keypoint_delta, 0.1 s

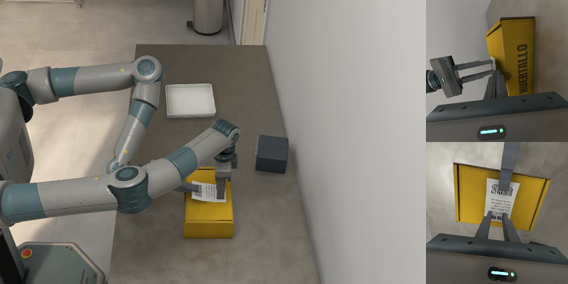R 74 1219 1042, 0 100 0, -2 0 100, 30. L -11 1215 1043, 94 34 2, -34 94 -1, 0. Base. Camera 1316, 3 69 72, 100 -4 0

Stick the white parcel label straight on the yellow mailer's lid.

R500504501500501499500501499 L499498500495514500505486500 B500500500
